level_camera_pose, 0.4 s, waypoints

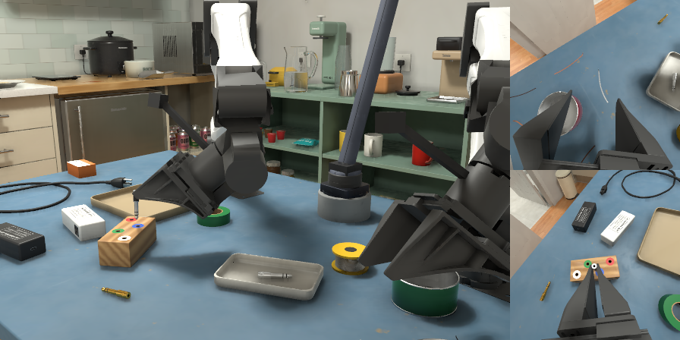R -179 229 752, -75 65 9, 11 -2 99, 8. L 129 223 480, -62 73 -28, -12 27 96, 75. Camera 1108, 0 25 97, 100 1 0
R455557438425565509511498599008 L532556370438573472488527596075

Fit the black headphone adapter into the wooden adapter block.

R455559439426567507509500600005
